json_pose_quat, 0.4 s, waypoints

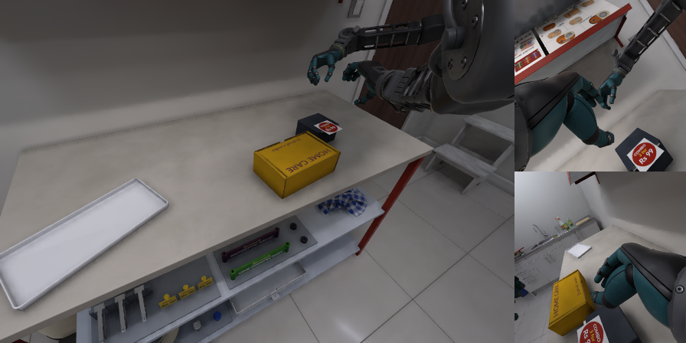R 303 -68 1075, -56 64 -53, 75 66 1, 16, tips 15 31 124, 21 63 125, 4 62 125, -12 63 121. L 141 13 1105, 56 -34 -76, -64 41 -65, 60, tips 15 -10 124, 21 -84 126, 4 -84 125, -12 -85 122. Base. Camera -122 704 1359, 51 -55 -66, -70 -71 5
{"right": {"position": [0.303, -0.068, 1.075], "rotation": [0.443, -0.356, -0.797, -0.202], "gripper": 0.016, "thumb": [0.015, 0.031, 0.124], "index": [0.021, 0.063, 0.125], "middle": [0.004, 0.062, 0.125], "ring": [-0.012, 0.063, 0.121]}, "left": {"position": [0.141, 0.013, 1.105], "rotation": [0.173, -0.452, 0.822, -0.300], "gripper": 0.060, "thumb": [0.015, -0.010, 0.124], "index": [0.021, -0.084, 0.126], "middle": [0.004, -0.084, 0.125], "ring": [-0.012, -0.085, 0.122]}, "base": [0.000, 0.000, 0.000]}

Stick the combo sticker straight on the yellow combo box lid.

{"left": {"position": [0.145, -0.002, 1.111], "rotation": [0.171, -0.478, 0.810, -0.293], "gripper": 0.059, "index": [0.021, -0.085, 0.126], "middle": [0.004, -0.085, 0.125]}}
